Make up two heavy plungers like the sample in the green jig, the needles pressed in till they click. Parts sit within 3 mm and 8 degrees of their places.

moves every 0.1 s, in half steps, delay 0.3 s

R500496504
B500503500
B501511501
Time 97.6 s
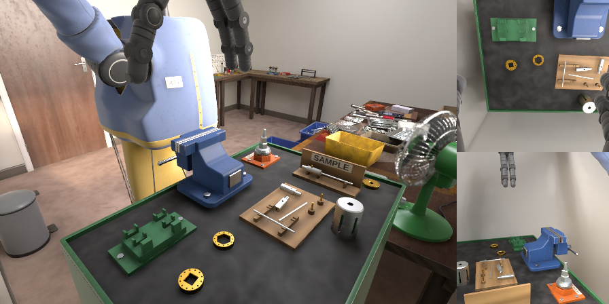C525 R488506346500600501570500572152t500408677i515590678m485590678e384416383

B502522501
R507496509 B503532502
B503541503
B504550503
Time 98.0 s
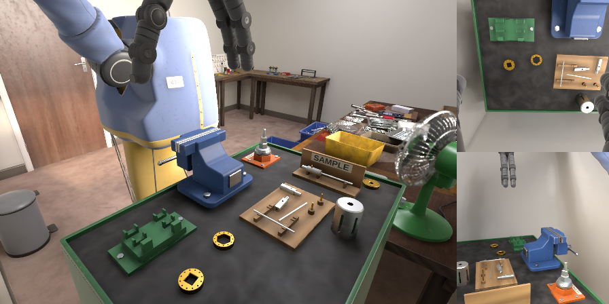C525 R489506347500600501570499572152t500408677i515590678m485590678e386416384

B505557503
B505562504
B505566505
B505567505
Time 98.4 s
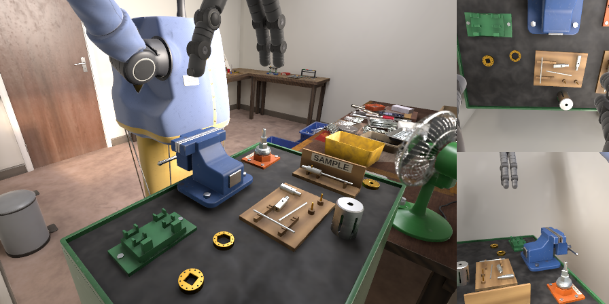C525 R507506362500600501569500572152t500408677i515590678m485590678e400416396

B505566504
B505564504
B505561504
B505554504
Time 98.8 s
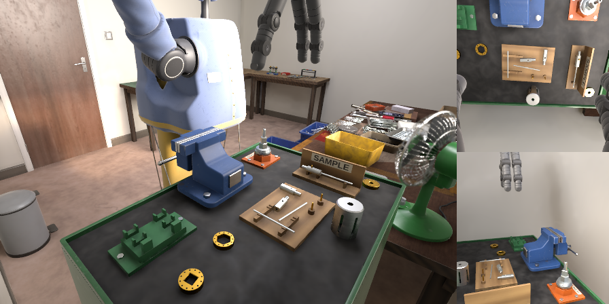C525 R531506382500600501568500573152t500408677i515590678m485590678e423416414

B504547503
B503537503
B502528502
B501518501
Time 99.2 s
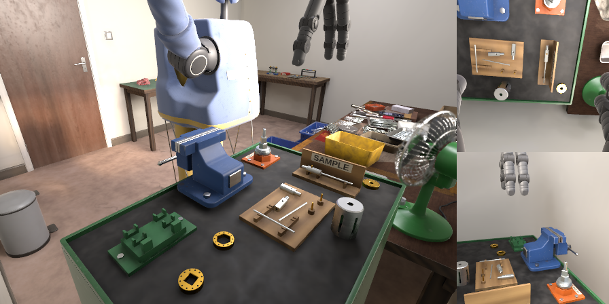C525 R551506400499600500567500574152t500408677i515590678m485590678e443416431

hold
hold
hold
hold
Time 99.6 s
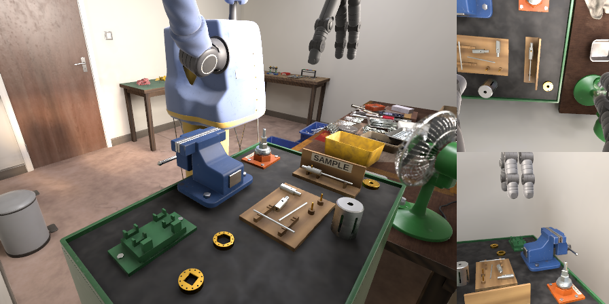C525 R559506407500600501567500574152t500408677i515590678m485590678e453417440

hold
hold
hold
hold
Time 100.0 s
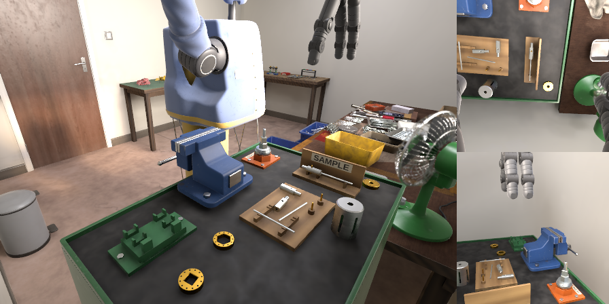C525 R559507407500600501567500574152t500408677i515590678m485590678e453416440

hold
hold
hold
hold
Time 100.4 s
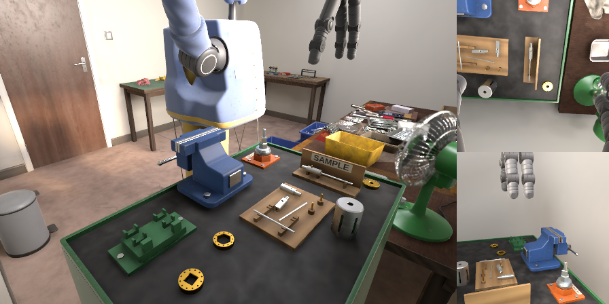C525 R559506407500600501567500574152t500408677i515590678m485590678e454416440

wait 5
R500498504t500501500i500499500m500499500
R497508501t500509500i500491500m500491500e500496504
R493520496t500512500i500488500m500488500e498492511
R489528491t500511499i500489499m500489499e492504498
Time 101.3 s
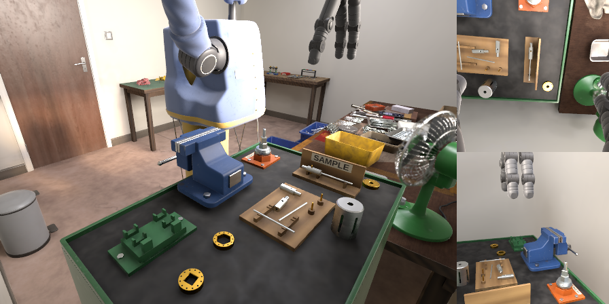C525 R559506407500600501567500574152t500408677i515590678m485590678e453416440

R488534488t500508499i500490499m500490499
R488538486501502498500t500506500i500489500m500489500
R486540485t500506500i500488500m500488500
R485538486501502498500t500506500i500488500m500488500
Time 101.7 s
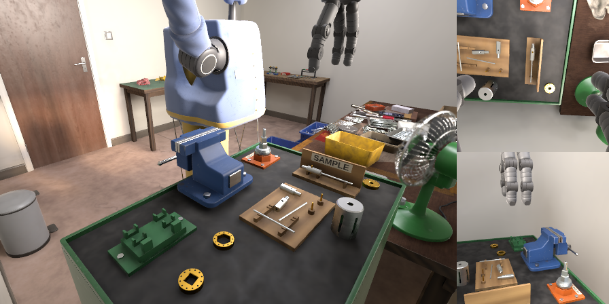C525 R558510406499600501567500574138t500419677i515579679m485579679e453415441

R488538488t500507500i500488500m500488500
R488538488499502497500t500508500i500488500m500488500
R487538487t500509500i500488500m500488500
R485538486501502498500t500509500i500488497m500488497
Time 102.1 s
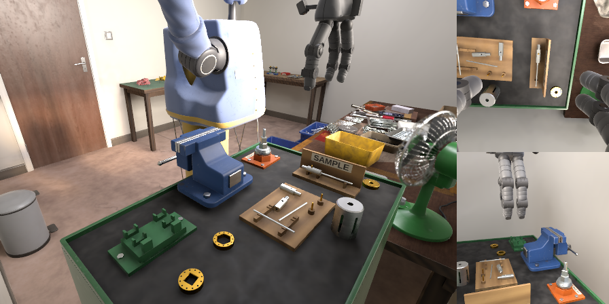C525 R555520401500600502568499573112t500429677i515564678m485564678e450420437

R487538487t500509500i500488491m500488491
R488538488500502500500t500510500i500487484m500487484
R487538487t500510500i500488486m500488486
R488538486499502497500t500511494i500489492m500489492
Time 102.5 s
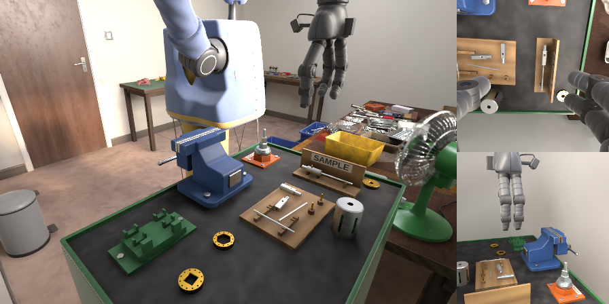C525 R552529398501600502569497573087t500439677i515548677m485548677e447425432

R487538487t500512488i500490497m500490497
R485538486501502498500t500512484i500489499m500489499
R487538487t500512488i500494500m500494500
R488540488501502498500t500509494i500495500m500495500e489534475
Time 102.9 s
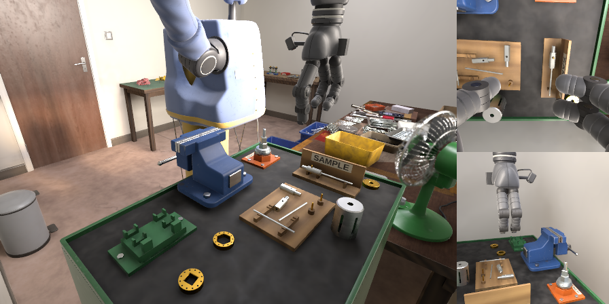C525 R549538394502600502570497572057t500452675i515532661m485532661e444430429

R488540488t500507498i500496500m500496500e488536477
R488540488t500505500e491532481
R488540488498502499500t500505500
R489540491t500507500
